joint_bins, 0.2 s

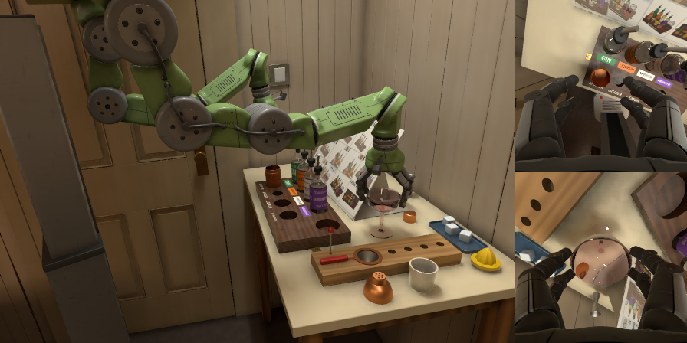R joints 12 15 50 33 41 -111 -93, 622 -287 114, 13 6 -99, -47 88 0, 85, tips 19 -50 147, 18 50 147, -18 50 147, -18 -50 147. L joints -11 -11 71 60 122 143 -139, 531 120 217, 17 -1 -99, -5 -100 0, 65, tips 18 40 147, 18 -41 147, -18 -40 147, -18 40 147. Torso joints 826. Base. Camera -66 -826 529, 46 81 -36, 85 -51 -7

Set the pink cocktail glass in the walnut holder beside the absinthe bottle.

128 128 127 128 128 129 128 140 128 131 128 128 126 128 128 127 128 128 129 128 128 128 128 128 128 128 128 131 128 128 128 128 128 128 128 128 128 128 128 128 128 128 128 128
